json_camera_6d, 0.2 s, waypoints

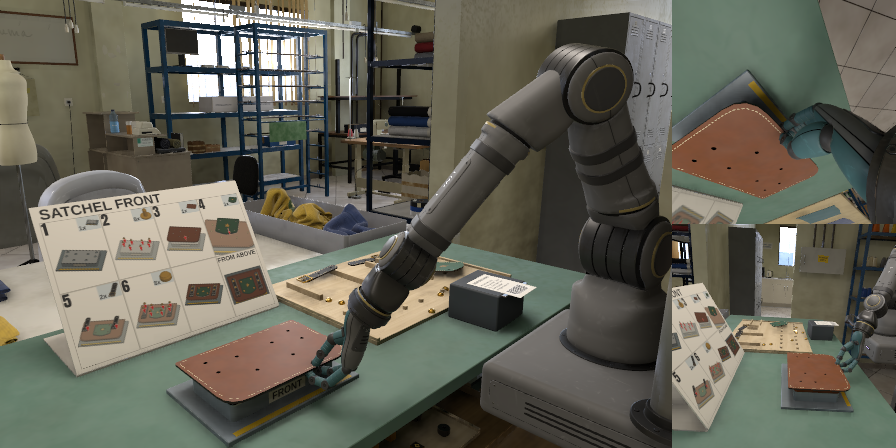R -35 199 786, -81 24 53, 12 96 -26, 0, tips 14 52 96, 21 57 107, 4 65 104. Base. Camera 450, -1 -97 -24
{"arm": {"position": [-0.035, 0.199, 0.786], "rotation": [0.569, 0.150, 0.809, 0.116, 0.959, -0.259], "gripper": 0.000, "thumb": [0.014, 0.052, 0.096], "index": [0.021, 0.057, 0.107], "middle": [0.004, 0.065, 0.104]}, "base": [0.000, 0.000, 0.000]}

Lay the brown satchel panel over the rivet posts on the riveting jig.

{"arm": {"position": [-0.035, 0.201, 0.787], "rotation": [0.573, 0.143, 0.807, 0.115, 0.961, -0.252], "gripper": 0.000, "thumb": [0.019, 0.072, 0.079], "index": [0.018, 0.037, 0.100], "middle": [0.004, 0.059, 0.103]}, "base": [0.000, -0.001, 0.000]}
